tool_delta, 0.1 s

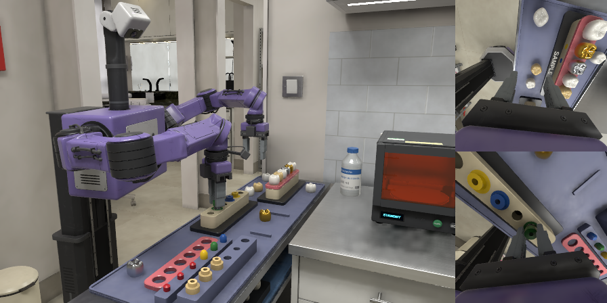R -34 368 1038, 0 100 0, 49 0 -87, 25. L 98 306 1369, 0 100 0, 89 0 -45, 55. Base. Camera 445, 0 21 98, 100 1 0

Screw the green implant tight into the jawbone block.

R500500500500500564475 L500500500
